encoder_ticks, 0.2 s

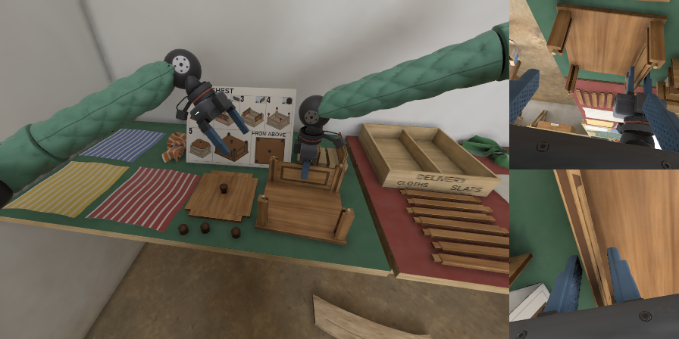R joints -52 136 42 117 106 -62 -12, 686 -248 69, 0 0 -100, -94 34 0, 28. L joints 80 34 -64 108 115 -83 -44, 660 -25 224, -31 -55 -78, 88 -48 0, 110. Torso joints 529. Camera 150 -12 502, 79 -10 -60, -13 -99 0
1459,3590,2526,3382,3259,1338,1907,28,2956,2440,1316,3282,3360,1099,1553,110,529

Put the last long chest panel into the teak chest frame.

1459,3591,2525,3383,3258,1338,1909,28,2956,2440,1316,3282,3360,1099,1553,110,529
